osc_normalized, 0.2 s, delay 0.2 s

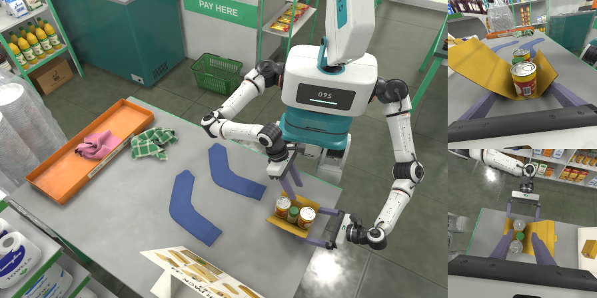R 470 -37 212, 11 45 -89, 97 -23 0, 51. L 483 32 21, -21 -89 -41, -97 23 0, 128. Base. Camera 1120 -69 1172, -61 -21 -76, -29 96 -4

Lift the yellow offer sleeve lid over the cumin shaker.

[0.000, 0.000, 0.000, 0.000, 0.000, 0.000, 0.21, 0.007, -0.013, 0.001, 0.000, 0.000, 0.000, -1.00, 0.000, 0.000, 0.000]
